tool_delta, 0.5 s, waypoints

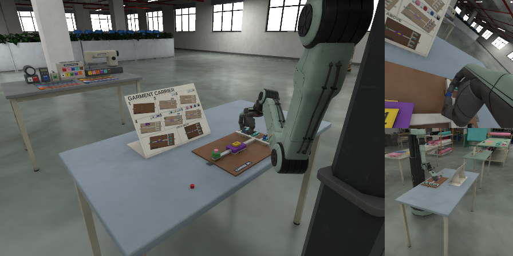R 277 494 1079, -2 100 4, -27 -4 96, 3, tips 23 40 128, 25 69 131, 8 54 76, -13 52 68. Base. Camera 1387, 0 40 92, 100 0 0

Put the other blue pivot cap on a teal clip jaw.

R447508504500500499497t501505498i501495498m500500500r500500500 B500500500
